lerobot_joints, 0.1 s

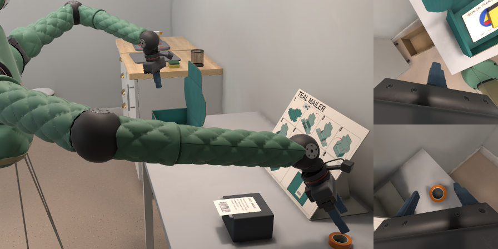R joints 93 56 -105 63 -108 52 -135, 1004 -721 80, 49 -28 -82, -49 -87 1, 86. L joints 117 62 -119 120 89 -74 12, 696 331 162, 17 1 -98, -68 -72 -13, 0. Torso joints 594. Base. Camera 410 -1562 700, 20 91 -36, 98 -22 0
{"right_j1.pos": 92.7, "right_j2.pos": 56.4, "right_j3.pos": -105.1, "right_j4.pos": 63.0, "right_j5.pos": -107.6, "right_j6.pos": 52.0, "right_j7.pos": -134.5, "right_grip.pos": 78, "left_j1.pos": 117.4, "left_j2.pos": 62.2, "left_j3.pos": -119.4, "left_j4.pos": 119.9, "left_j5.pos": 89.4, "left_j6.pos": -74.1, "left_j7.pos": 11.7, "left_grip.pos": 0, "t1.pos": 593.6, "forward.pos": 0.0, "left.pos": 0.0, "turn_left.pos": 0.0}

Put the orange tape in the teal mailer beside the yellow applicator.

{"right_j1.pos": 91.5, "right_j2.pos": 55.8, "right_j3.pos": -104.8, "right_j4.pos": 61.2, "right_j5.pos": -106.9, "right_j6.pos": 50.5, "right_j7.pos": -135.4, "right_grip.pos": 78, "left_j1.pos": 117.5, "left_j2.pos": 62.3, "left_j3.pos": -119.4, "left_j4.pos": 120.0, "left_j5.pos": 89.4, "left_j6.pos": -74.1, "left_j7.pos": 11.7, "left_grip.pos": 0, "t1.pos": 593.7, "forward.pos": 0.1, "left.pos": 0.0, "turn_left.pos": 0.0}
